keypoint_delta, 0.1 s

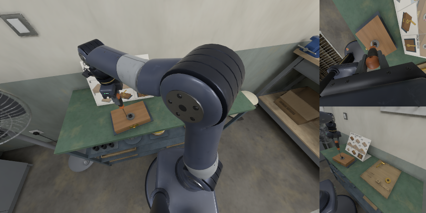R -202 403 322, 0 100 0, -8 0 100, 31. Camera 1442, 0 82 57, 100 0 0

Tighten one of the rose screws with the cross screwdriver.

R500501500518499515482499483
